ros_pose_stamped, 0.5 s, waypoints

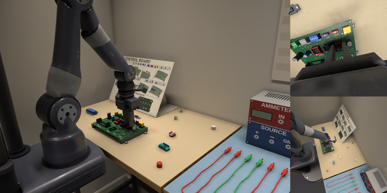R 357 13 899, 0 0 -100, 0 -100 0, 24. Base. Camera -193 -690 1315, 65 69 -32, 72 -69 -4
pose: {position: {x: 0.3570, y: 0.0129, z: 0.8986}, orientation: {x: 1.000, y: -0.001, z: 0.002, w: 0.000}}
gripper: {position: 0.0239}
base: {forward: 0.0000, left: 0.0000, turn_left: 0.000}

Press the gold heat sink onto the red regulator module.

pose: {position: {x: 0.4496, y: -0.0205, z: 0.9286}, orientation: {x: 0.991, y: 0.117, z: 0.061, w: -0.023}}
base: {forward: -0.0001, left: -0.0001, turn_left: 0.000}
